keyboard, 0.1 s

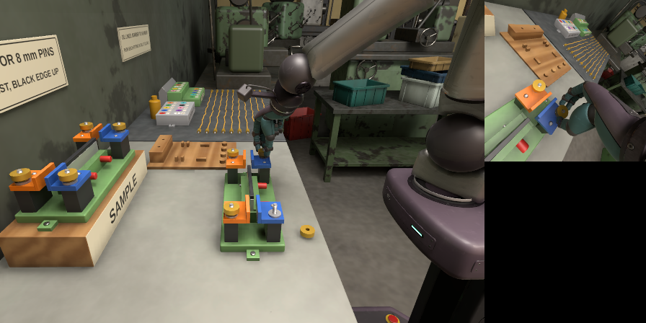R 60 311 707, -1 100 -1, -31 1 95, 21, tips 16 29 124, 24 66 126, 6 65 125, -10 43 56, -22 41 51. Base. Camera 408, 0 44 90, 100 -1 0

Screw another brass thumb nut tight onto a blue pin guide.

> s1 e12 x15
